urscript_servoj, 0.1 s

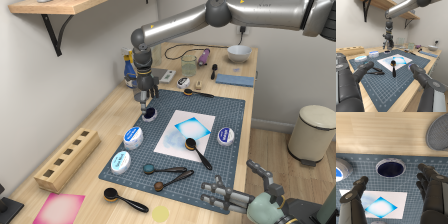R joints 96 58 -131 41 -66 29 -153, 510 -690 813, 1 0 -100, -62 -78 -1, 114, tips 0 -66 146, 23 66 147, 0 66 147, -23 66 147. L joints 18 7 -23 90 -67 7 107, 469 -149 902, 0 -100 0, -100 0 0, 84, tips 0 52 145, 23 -101 131, 0 -49 146, -23 -102 129. Torso joints 681. Camera 758 122 1393, -31 -73 -61, -90 43 -7
servoj([1.6787, 1.0113, -2.2948, 0.7108, -1.1509, 0.5122, -2.6760]) # right
rq_move(24) # right
set_thumb([0.000, -0.066, 0.146]) # right
set_index([0.023, 0.066, 0.147]) # right
set_middle([0.000, 0.066, 0.147]) # right
set_ring([-0.023, 0.066, 0.147]) # right
servoj([0.3091, 0.1238, -0.3938, 1.5707, -1.1762, 0.1274, 1.8742]) # left
rq_move(86) # left
set_thumb([0.000, 0.052, 0.145]) # left
set_index([0.023, -0.101, 0.131]) # left
set_middle([0.000, -0.049, 0.146]) # left
set_ring([-0.023, -0.102, 0.129]) # left
set_torso([0.681])

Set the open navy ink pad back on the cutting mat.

servoj([1.8183, 1.0229, -2.3268, 0.7361, -1.2712, 0.4930, -2.7271]) # right
rq_move(14) # right
set_thumb([0.000, -0.069, 0.145]) # right
set_index([0.023, 0.068, 0.146]) # right
set_middle([0.000, 0.067, 0.147]) # right
set_ring([-0.023, 0.067, 0.147]) # right
rq_move(85) # left
set_index([0.023, -0.103, 0.129]) # left
set_middle([0.000, -0.050, 0.146]) # left
set_ring([-0.023, -0.102, 0.130]) # left
